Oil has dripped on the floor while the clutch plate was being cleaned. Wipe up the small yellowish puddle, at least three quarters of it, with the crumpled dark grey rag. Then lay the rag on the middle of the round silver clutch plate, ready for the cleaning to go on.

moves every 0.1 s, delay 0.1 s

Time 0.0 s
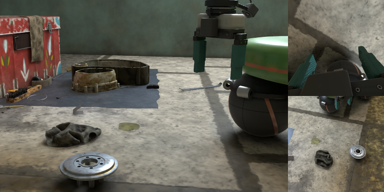C515 R540536436500600500437500578094e607456388

hold
R493501501500504501500
R483504501500511504500
R473506502499516506500
R466508502499517506500
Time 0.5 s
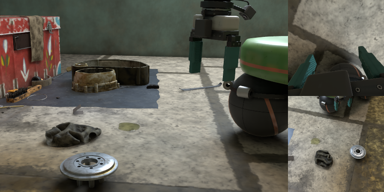C515 R536537436497600500446498584094e605457388

R460509503499517506500
R458510503500517506500
R458510503500517506500
R459509503499517506500
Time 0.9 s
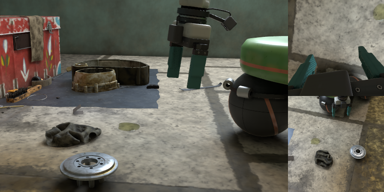C515 R519541437488599501469495595094e594462388

R458509503499517506500
R458510504499517506500
R458510504500517506500
R459509504500517506500
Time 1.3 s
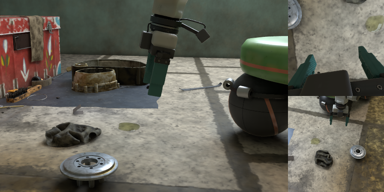C515 R502546439480598504494495600094e582465390

R459509503499517506500
R459509504499517506500
R460509504500517506500
R462508504500517506500
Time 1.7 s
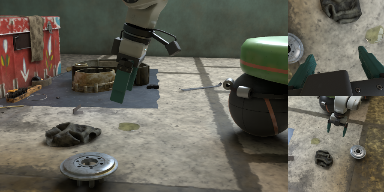C515 R484550441474596509519496598094e570466394

R467507503499517506500
R473505503499517506500
R483503501500512505500
R492501500500506503500
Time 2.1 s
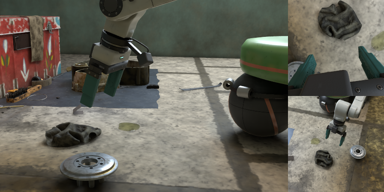C515 R471553442469594515542499591094e559466396

hold
hold
hold
hold
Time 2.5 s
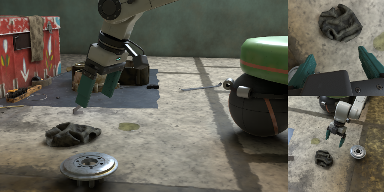C515 R470553442468593516545500589094e558465397

R501501500
R500506500e500506500
R500512500e500513500
R500516500e500518500
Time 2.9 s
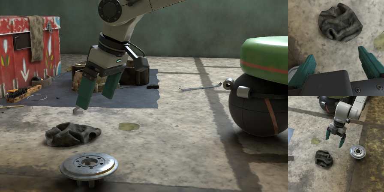C515 R470555442468593516545500589094e558466397

R500514500e500515500
R500508500e500509500
hold
hold
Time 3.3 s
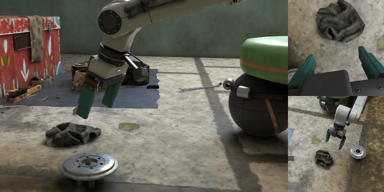C515 R470559442468593516545500589094e558472397

hold
R493507506
R486515512
R481524516500501500500
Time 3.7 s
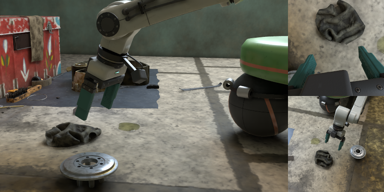C515 R469561444468593516545500589094e557472397

R481530516
R486530512500501500500
R492529507500501500500
R497524503
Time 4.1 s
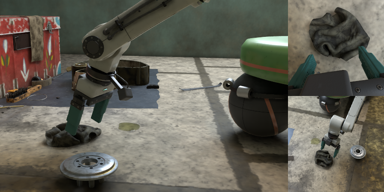C515 R462573450468593516546500589094e539468403

R498517498
R499514494e466481511
R501508500e470482510
R505503508e483489507
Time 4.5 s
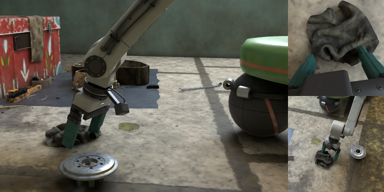C515 R460580448468593516546500589094e524461408

Re495496502
R501500500500500500460
R501500500500501500490
R500500499500500500490
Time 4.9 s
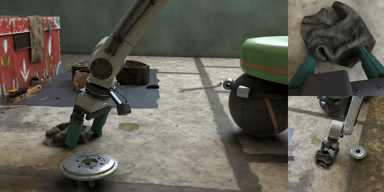C515 R461581450468593517547500589094e519458410

R501500499500500500490
hold
hold
R500500500500500500490
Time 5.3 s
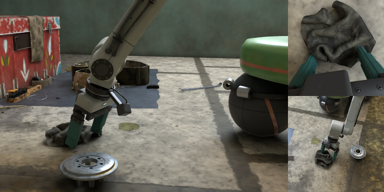C515 R462581450468593517547500588086e518457410

R500500500499500500490
R500500500499500500490
R500500499500500500490
R500500499500500500490
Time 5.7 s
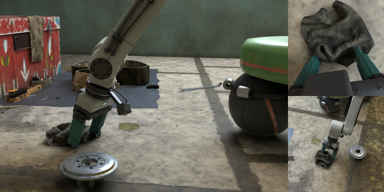C515 R462581450468593517547500588074e519457410

R500500500500500500490
R499500500499500500490
R500500500499500500490
R500500499500500500490
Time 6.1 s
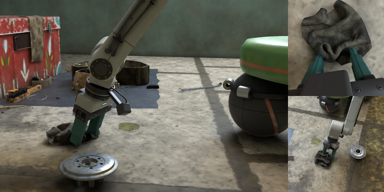C515 R461581450469593517547500588054e519458410

R500500499500500500490
R500500499500500501490
R500500500500500501490
R500500500500500500490
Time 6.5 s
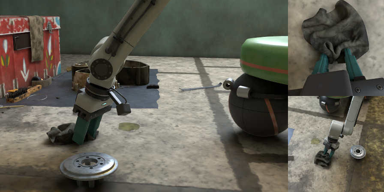C515 R461581450468593517547500588035e520458410

R500500499499500500490
R500500499499500500490
R500500500500500500490
R501500500500500500491
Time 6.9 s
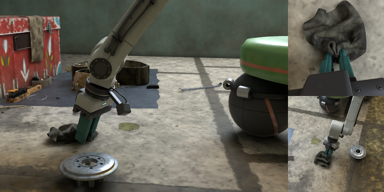C515 R461581450468593517547500588015e520458410

R501500500500500500493
R500500499
R500500499500500500495
hold
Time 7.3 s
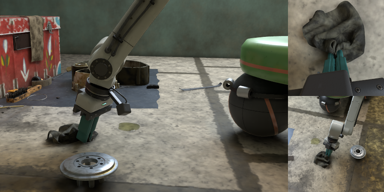C515 R461581450468593517547500589004e519458410

hold
hold
hold
R494498488498500501500e512508494
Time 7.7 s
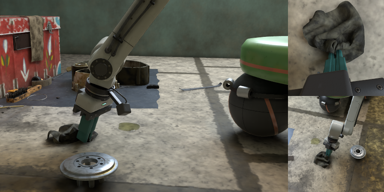C515 R461581450468593517546500589004e519458410

R496494490498501501500e525516488
R506490506501503500500e530518487
R510490513502503499500e525513490
R506490507501502499500
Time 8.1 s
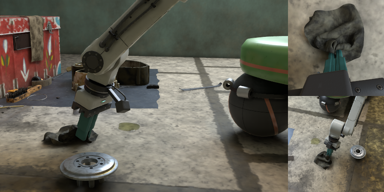C515 R462578449468593517548500587004e528463406

R503490501500502500500
R503491500500502500500
R504490500500503500500
R509481501500504500500
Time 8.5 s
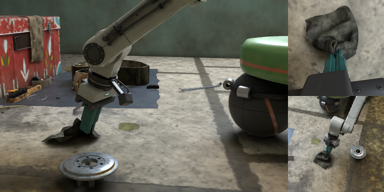C515 R464574450469593518551500586004e535466403

R518472501500505500500
R527468502500506500500
R537470503500507500500
R547476504500507500500
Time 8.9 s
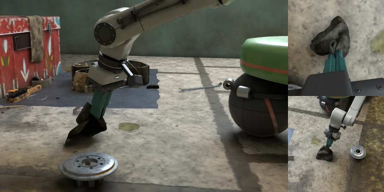C515 R472563451471593521557500582004e551471399

R553485504500508500500
R556492504500508500500
R557496505500508500500
R554498505500508500500
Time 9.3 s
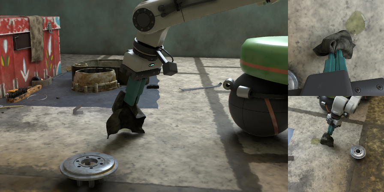C515 R494557452473593523566500575004e573472395

R546498503500508500500
R534498502500507500500
R518499501
R505500501
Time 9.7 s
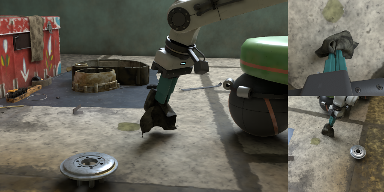C515 R512556454476593526573500568004e588470391

hold
hold
hold
hold
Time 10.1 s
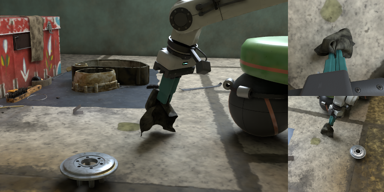C515 R512556454476593526573500568004e588470391

hold
hold
hold
hold
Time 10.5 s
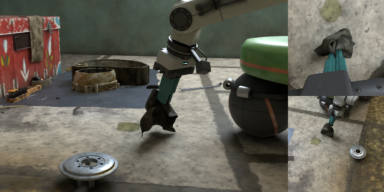C515 R512556454476593526573500568004e588470391

hold
hold
hold
hold
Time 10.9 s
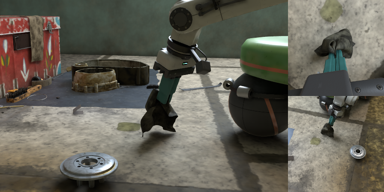C515 R512556454476593526573500568004e588470391

hold
hold
hold
hold
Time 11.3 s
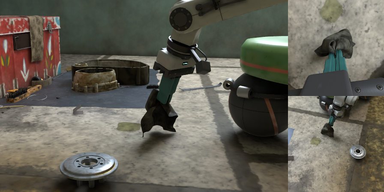C515 R512556454476593526573500568004e588470391

hold
hold
hold
hold
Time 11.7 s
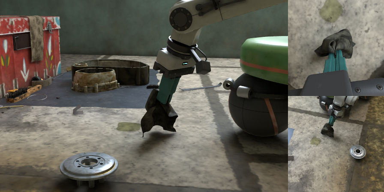C515 R512556454476593526573500568004e588470391

hold
hold
hold
hold
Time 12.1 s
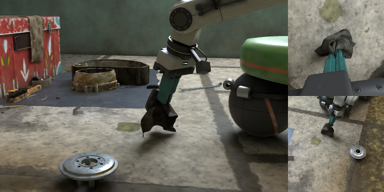C515 R512556454476593526573500568004e588470391

hold
hold
hold
hold
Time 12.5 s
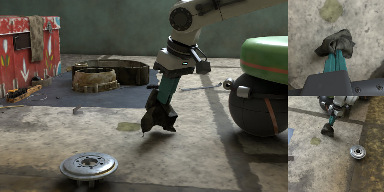C515 R512556454476593526573500568004e588470391

hold
hold
hold
hold
